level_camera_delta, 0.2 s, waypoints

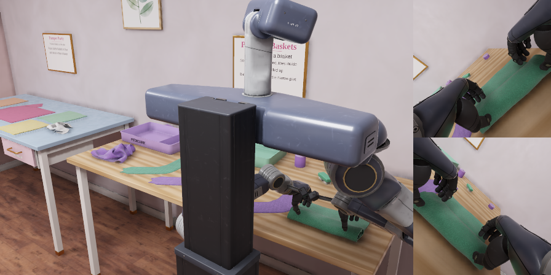R 458 690 1106, 14 96 23, 47 -27 84, 36, tips 15 21 124, 21 72 125, 4 72 126, -12 73 122, -28 75 109. L 333 689 1208, 20 96 18, -73 27 -63, 36, tips 15 -22 124, 21 -72 125, 3 -72 125, -13 -73 122, -27 -75 109. Base. Camera 751, -1 32 95, 100 2 0

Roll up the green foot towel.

R495508492507501495499t500500500i500500500m500500500l500500500 L495508494507502495499t500500500i500500500r500500500l500500500 B500500500
